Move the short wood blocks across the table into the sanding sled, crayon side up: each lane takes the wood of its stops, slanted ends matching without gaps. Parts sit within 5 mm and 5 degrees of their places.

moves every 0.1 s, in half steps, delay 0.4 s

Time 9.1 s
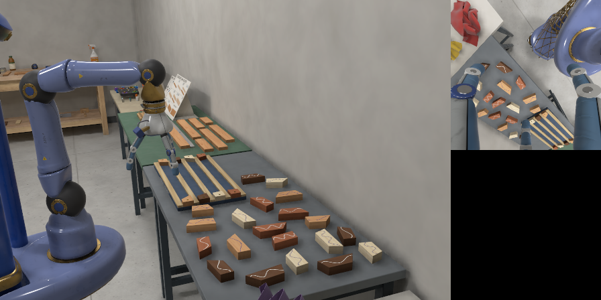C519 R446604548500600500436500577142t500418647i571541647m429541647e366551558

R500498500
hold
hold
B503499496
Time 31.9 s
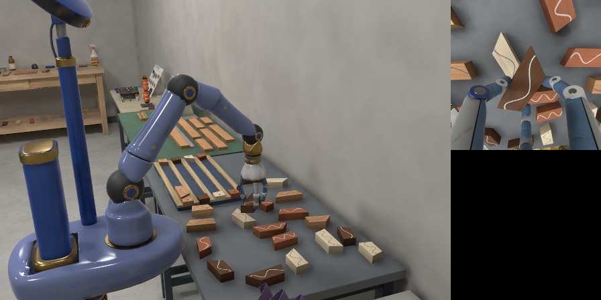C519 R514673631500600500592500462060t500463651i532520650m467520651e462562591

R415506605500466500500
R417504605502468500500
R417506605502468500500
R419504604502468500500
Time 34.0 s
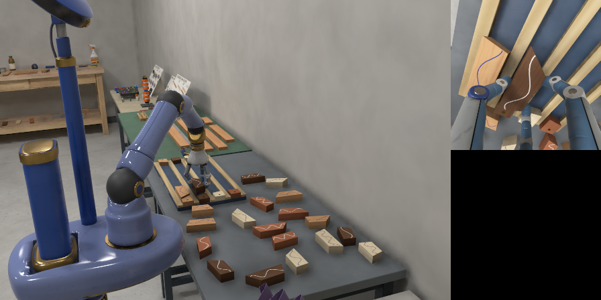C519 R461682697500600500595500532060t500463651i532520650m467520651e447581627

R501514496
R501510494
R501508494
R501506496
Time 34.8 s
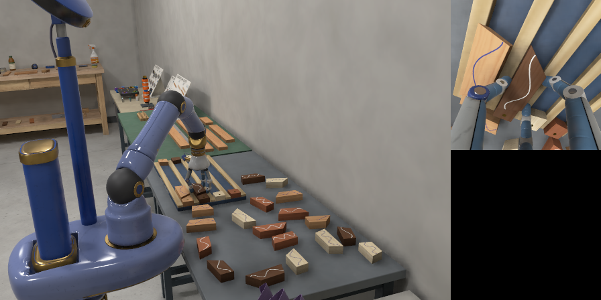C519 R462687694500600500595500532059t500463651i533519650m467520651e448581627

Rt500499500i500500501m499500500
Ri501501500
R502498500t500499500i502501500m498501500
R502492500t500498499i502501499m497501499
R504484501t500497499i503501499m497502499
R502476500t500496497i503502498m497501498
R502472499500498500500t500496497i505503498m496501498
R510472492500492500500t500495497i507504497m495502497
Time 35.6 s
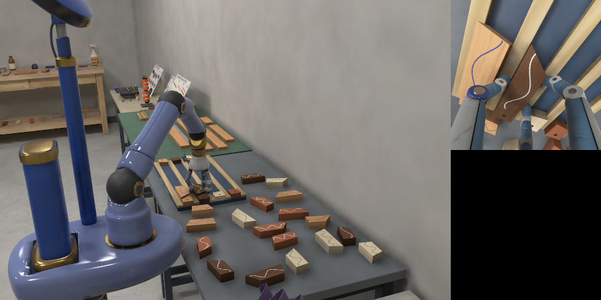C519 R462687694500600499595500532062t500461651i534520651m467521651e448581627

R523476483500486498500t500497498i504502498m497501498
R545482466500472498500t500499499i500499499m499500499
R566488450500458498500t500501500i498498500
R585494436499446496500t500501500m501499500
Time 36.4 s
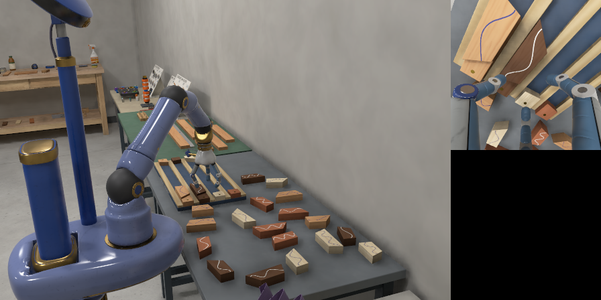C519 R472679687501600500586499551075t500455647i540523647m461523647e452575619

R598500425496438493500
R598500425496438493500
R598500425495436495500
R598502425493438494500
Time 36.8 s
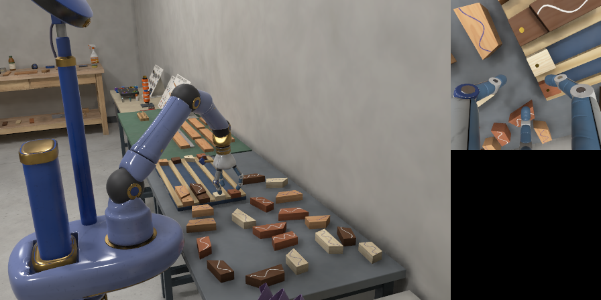C519 R490679673505600501559496580073t500455647i538522647m461522647e463572607

R600502426494438492500
R598504427494438492500
R598504425492438492500
R598506425492436492500
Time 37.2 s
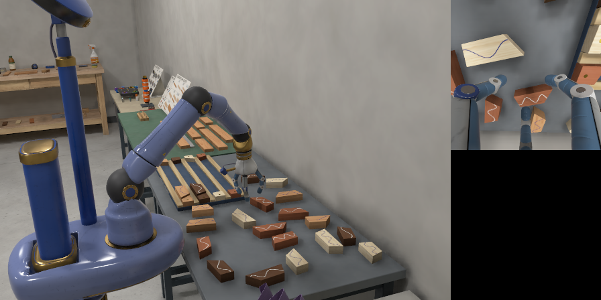C519 R514679656509600502510497599073t500455647i538522647m461522647e472573595

R598506425492436492500
R598508427492438492500
R598508425490438491500
R598508425490438491500
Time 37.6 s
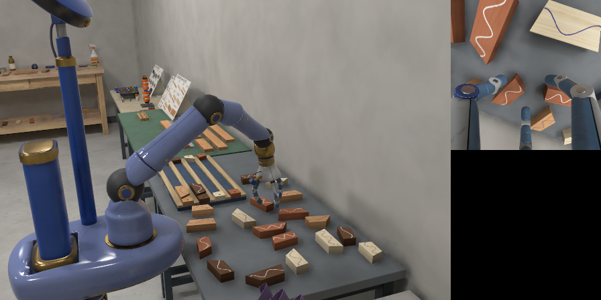C519 R536679640513599502465502594073t500455647i538522647m461522647e481578584

R598506427490438491500
R597506429490438491500
R597504429488438491500
R587504437488446491500
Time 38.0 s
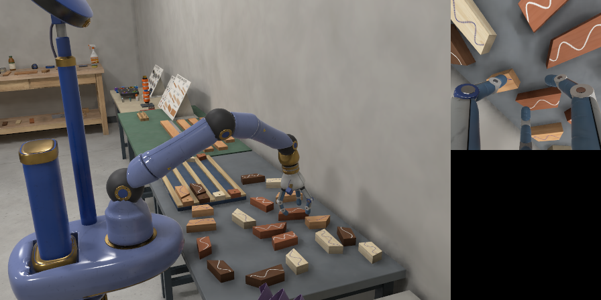C519 R558681624517599503426510567073t500455647i538522647m461522647e490587573

R572502450490456491500
R549500467494470492500
R529500480497482495500
R514500493499490498500
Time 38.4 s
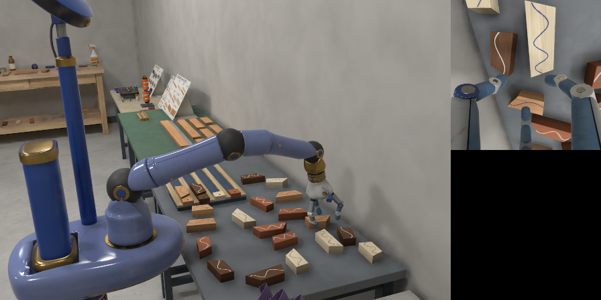C519 R579682608520598504405518526073t500456647i538522647m461522647e497601567

hold
hold
R500498500
R500502500
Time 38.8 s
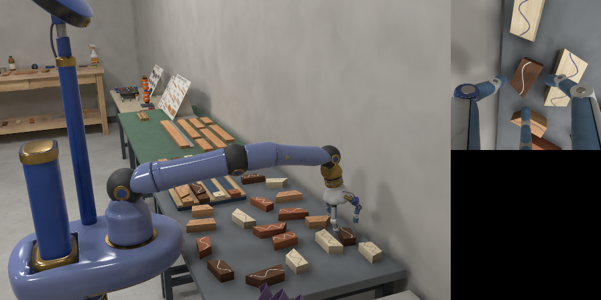C519 R590683599523597505403523502073t500456647i538522647m461522647e500613569

R500518500499500498500
R500536502
R502544500
R502540500
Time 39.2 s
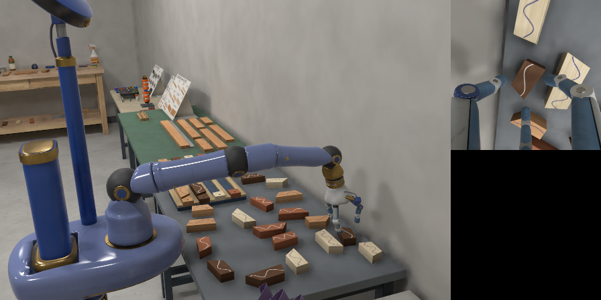C519 R591683599523597505403523500073t500456647i538522647m461522647e500614570

R500528500
R500516500
R500510502
hold
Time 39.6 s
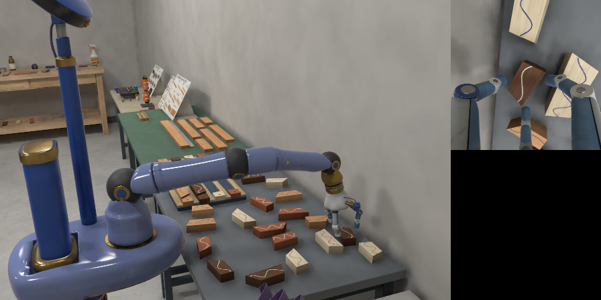C519 R591689599524597504403524499073t500456647i538522647m461522647e500616570

hold
Ri501501500
Rt500507500i495498500m505497500
Rt500503501i497499501m502499501
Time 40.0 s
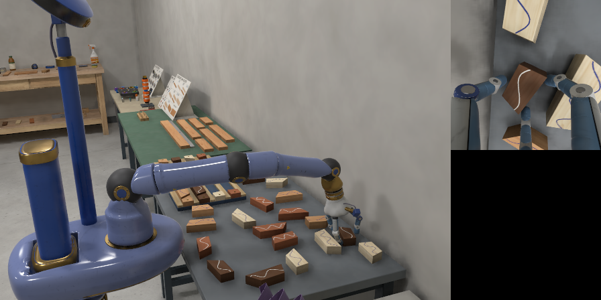C519 R591693599524597504403524499072t500456647i538521647m461522647e500618570

Rt500503501m502499501
Rt500503501i498499501m502499501
Rt500503501
Rt500503501i498498501m502499501
Rt500504501i498498501m502499501
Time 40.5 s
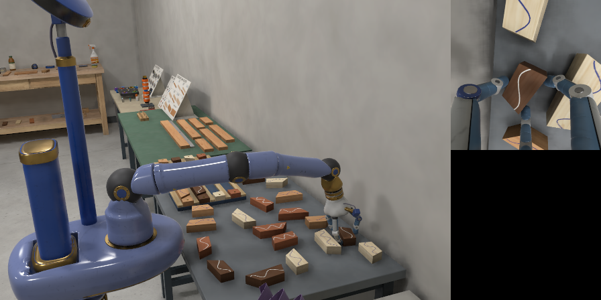C519 R591693599524597504403524499066t500459647i535520647m464521647e500618570

Rt500504501m502498501
Rt500504501i498497501
Rt500505501m502497501
Rt500506500
Ri498496501m502496501
hold
R500500500
R500490500
R500476500
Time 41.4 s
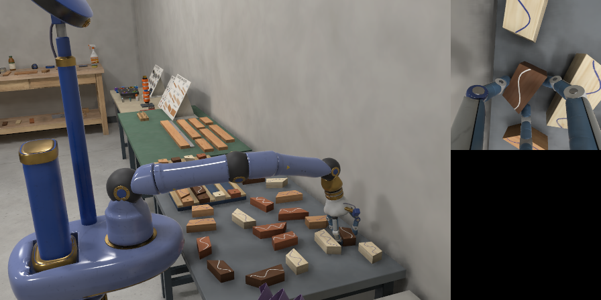C519 R591693599524597504403524499061t500462651i533520650m466520650e500618570

R500456498
R499444498
R492454490
R487472478e494466464
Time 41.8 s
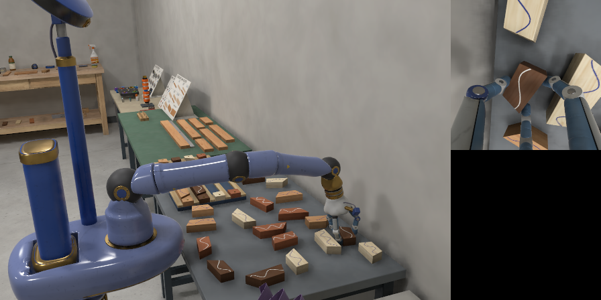C519 R591692599524597504403524499061t500462651i533519651m467520651e500618570

R475486457
R463492440
R451494422
R445498413
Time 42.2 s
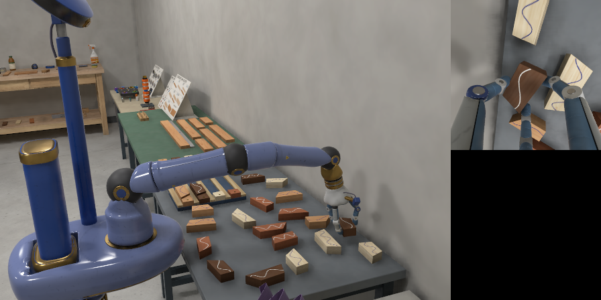C519 R590682598524597504403524499061t500462651i533519651m467520651e499611568

R444502408
R444506408
R449506420
R459506432
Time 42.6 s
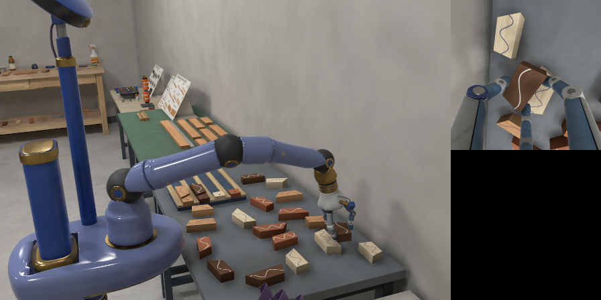C519 R582681584525597504403525499061t500462651i533519651m467520651e495599553

R472502454
R482502473
R493500488
hold
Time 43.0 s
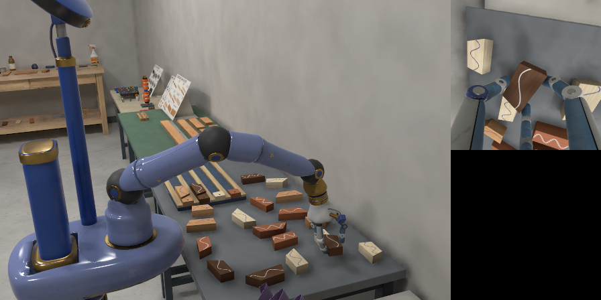C519 R572682568525597504403525499060t500462651i533519651m467520651e486589538

hold
hold
R500518502500502502500
R500538502
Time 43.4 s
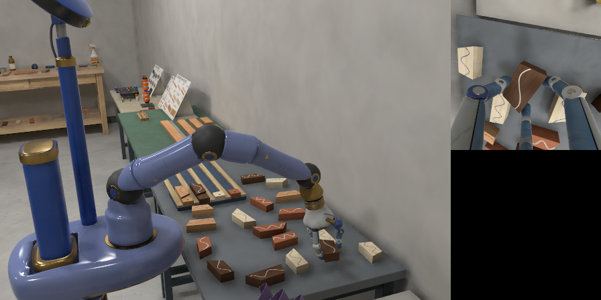C519 R567682561525597504403525499060t500462651i533519651m467520651e483587533

R500542500
R500534500
R498524500
R500516500
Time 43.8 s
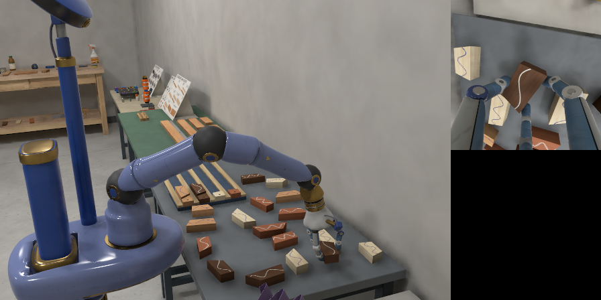C519 R567685561523597504403524500060t500462651i533519651m467520651e484588533

hold
hold
hold
R500500500t500504500i499497500m501497500
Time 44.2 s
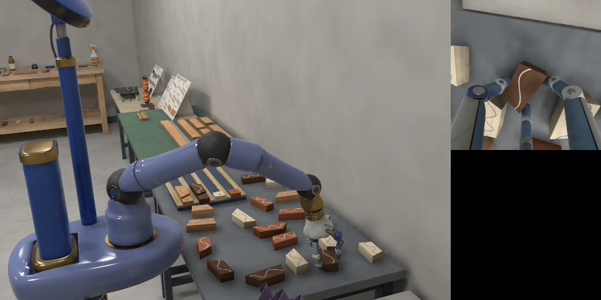C519 R567692561523597504403523500060t500462651i533519651m467520651e486591534

Rt500501500i500499500m500499500
Rt500499500i501500500m499500500
R498496501i501501500m499501500
R498484501t500498499i502501499m498501499
R496468499t500498499i503501499m497501499
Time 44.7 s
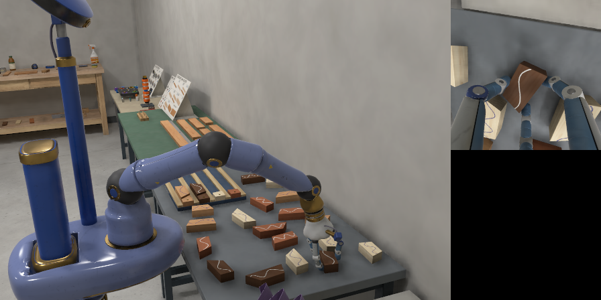C519 R568693561523597504403523500060t500462651i533519651m467520651e486592534

R496452499t500497499i503501499m497501499
R500446500t500498498i503501498m498501498e485480494
R500462500501508502500t500497497i504502497m497502497
R502478499505520503500t500497497m497502497
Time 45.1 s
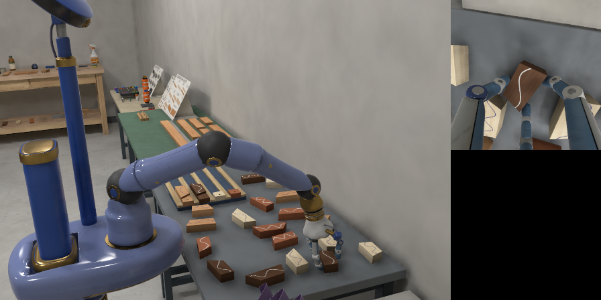C519 R567691561524597504403524500063t500460651i534520651m466521651e486591534

R504490501509538504500t500498498i502501498m498501498
R506494499511554507500t500500499
R507496498513568507500
R506496499515578508500m500499500
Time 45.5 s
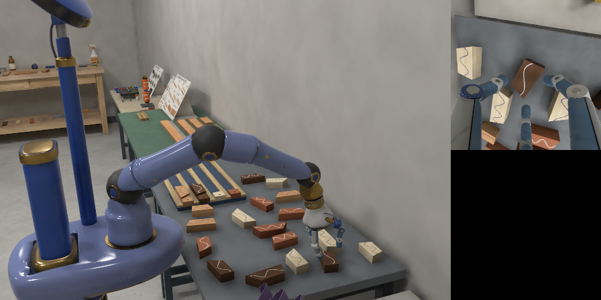C519 R567682561523597504403523503069t500457649i537521649m463522649e483586533

R507498498515584508500
R507500498514582510500i499500500m501500500
R508498500512582509500
R508498500511584507500
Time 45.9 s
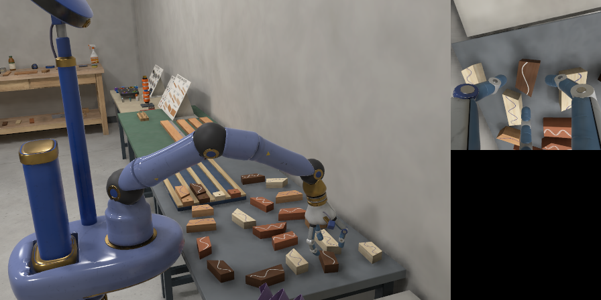C519 R568680561520598503410517540073t500455647i539522647m461523647e484586536

R507500498511584507500
R507500498510584509500
R507500498508584508500
R508500500506584508500
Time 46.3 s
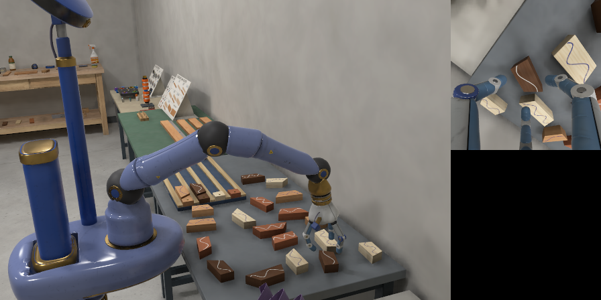C519 R569680560515599503450505586073t500456647i538522647m462522647e486587542

R506500499507584506500
R507500498507586506500
R507500498504586507500
R509500498504584507500
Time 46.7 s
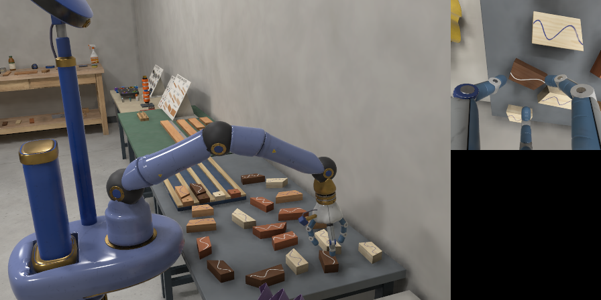C519 R571680560511599502511497599072t500456647i538522647m462522647e489588547

R509500498503584505500e513522513
R507502498501582504500e511520513
R505500497501572504500
R506500501501562504500
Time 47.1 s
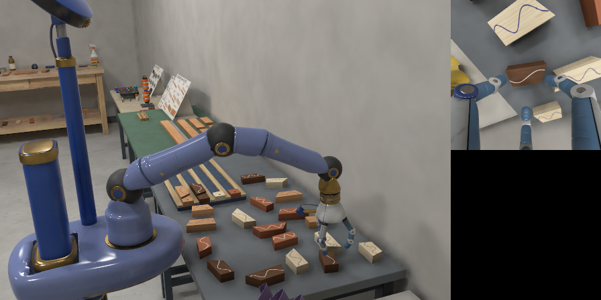C519 R572680560506600501568495573072t500456647i538522647m462523647e491591552

R504500501499542504500
R502500499500526502500
R500500500500512500500
hold
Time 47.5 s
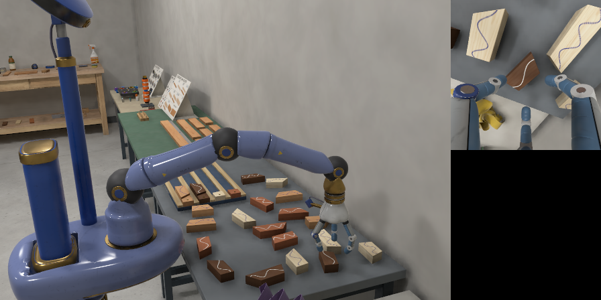C519 R574680559502600500598498522072t500456647i538522647m462523647e494596556

hold
hold
Rt500496500i496497500m505497500
hold
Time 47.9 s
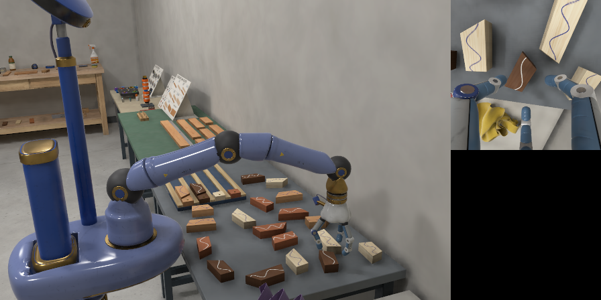C519 R574680559500600500600500499072t500456647i538522647m462523647e495598557

Ri496497500m505497500
Ri496497500m504497500
Ri496498500m504497500
Ri496498500
hold
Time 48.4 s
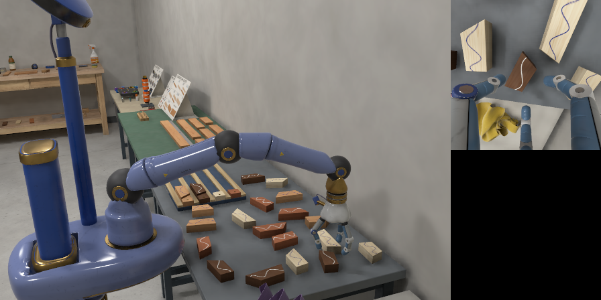C519 R574680559500600500600500500071t500454647i536521647m464521647e495598557

hold
hold
R500524500500498500500
R501546502
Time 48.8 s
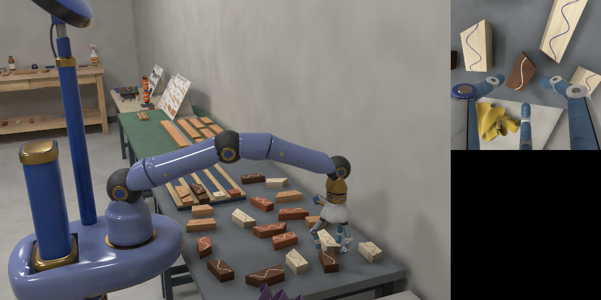C519 R574680559500600500600500500063t500452647i531518647m470517647e495598557

R502550500502498500500
R500540500
R500528500500500498500
R500518500
R500508500
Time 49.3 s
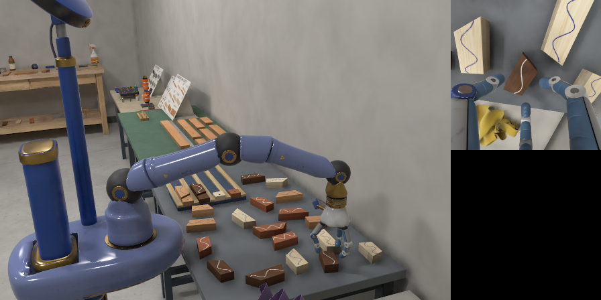C519 R574684559500600500600500500062t500452647i530517647m470517647e496600557

hold
hold
Rt500507500i497498500m503498500
Rt500503502i498499501m502499501
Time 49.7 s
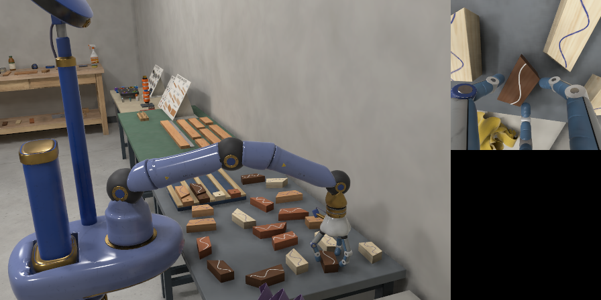C519 R574692559500600500600500501062t500452647i530517647m470517647e497603557

Rt500503502i498499501m502499501
Rt500503502i498499501m503499501
Ri498499501
Rt500503502i498499501m502499501
Rt500503502i498499501m502498501
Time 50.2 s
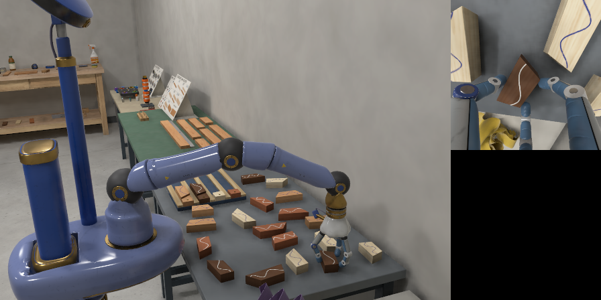C519 R574692559501600500600499501057t500456647i528516647m472516647e497603557

Rt500504501i498498501
Rt500507500i498498501m502497501
hold
Ri497497500m502496500
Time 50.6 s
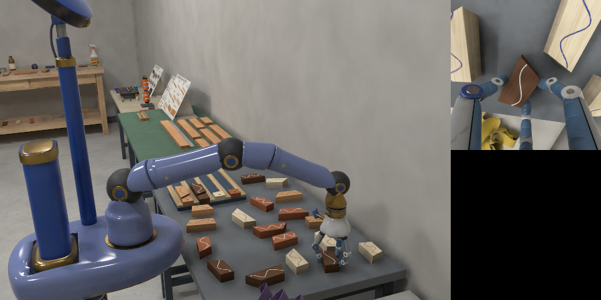C519 R574692559501600500600499501053t500457650i526515649m474516648e497603557

Rm503495499
R500500500
R500490500m502496499
R500476500
R500456500
R498440501500498500500
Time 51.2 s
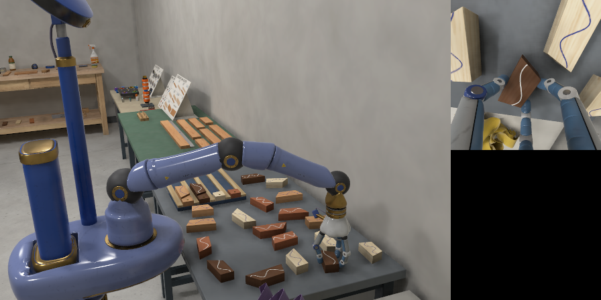C519 R574692559501600500600499501050t500459651i525515650m475515650e497603557

R489436510500492500500
R480442522500484500500
R461456542500468502500
R444470562500452502500
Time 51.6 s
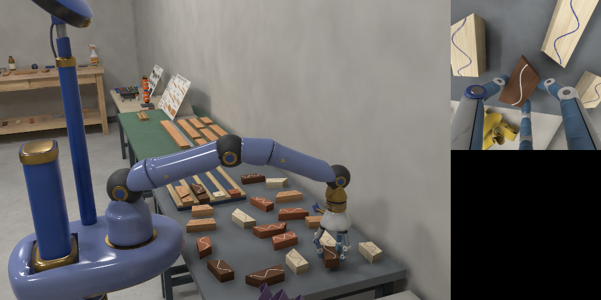C519 R574685559501600500600499501050t500459651i524515650m475515650e496601557

R427482581500440502500
R418488591500434502500
R415494597500428502500
R415496597500428502500e462454513
